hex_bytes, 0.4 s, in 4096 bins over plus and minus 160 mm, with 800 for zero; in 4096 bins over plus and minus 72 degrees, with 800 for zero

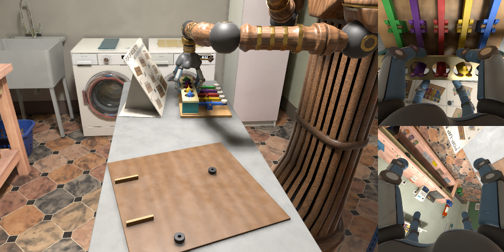R -201 -3 1274, -55 82 -17, 26 -3 -97, 195, tips 0 -110 179, 109 0 179, 0 109 179, -109 0 179. L 8 520 1429, -1 100 2, 76 2 -65, 105, tips 0 63 178, 62 1 179, -1 -62 178, -62 0 178. Base. Camera 611, 1 46 89, 100 -3 0

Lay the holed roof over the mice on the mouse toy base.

8008008008008008000008008008008008008008008008008008008007FD8008058057FF8006F98008CB81E91C8618317916F18346DF77A834800800800
